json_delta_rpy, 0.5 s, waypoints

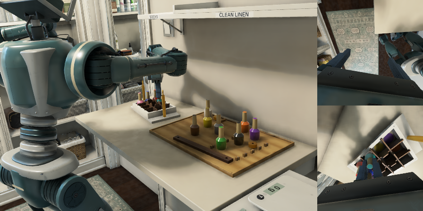R 550 -104 76, 1 1 -100, -88 -47 -1, 15. L 290 282 231, 0 0 -100, -64 -77 0, 110. Base. Camera -594 -876 483, 78 53 -32, 54 -84 -8

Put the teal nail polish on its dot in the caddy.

{"right": {"position": {"x": 0.1, "y": 0.1, "z": -1.0}, "rotation": {"roll": 0.1, "pitch": 0.0, "yaw": 0.0}, "grip": 0.27}, "left": {"position": {"x": 0.4, "y": 0.0, "z": 0.0}}}
